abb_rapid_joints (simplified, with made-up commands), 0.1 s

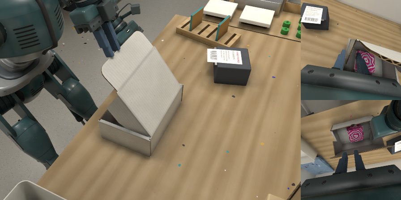R joints 140 22 -106 107 -65 77 74, 408 -37 256, 35 3 -94, -8 100 0, 20. L joints 113 30 -106 134 55 -91 115, 438 93 142, 76 8 -64, 13 -99 4, 30. Torso joints 295. Base. Camera 777 -485 660, -35 61 -71, 87 50 0
T_ROB_R: MoveAbsJ [139.9,22.1,-106.5,106.7,-64.5,77.2,73.8], v10, fine, tool0;
T_ROB_R: g_MoveTo 19.5;
T_ROB_L: MoveAbsJ [113.4,29.6,-105.7,133.8,54.7,-90.7,115.1], v10, fine, tool0;
T_ROB_L: g_MoveTo 30.4;
Set_torso [294.6];
Set_base [0.0,0.0,0.0];

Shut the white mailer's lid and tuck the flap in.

T_ROB_R: MoveAbsJ [139.6,22.1,-106.7,106.7,-64.7,77.0,73.7], v20, fine, tool0;
T_ROB_L: MoveAbsJ [113.4,29.7,-105.7,133.7,54.8,-90.7,115.0], v10, fine, tool0;
T_ROB_L: g_MoveTo 30.3;
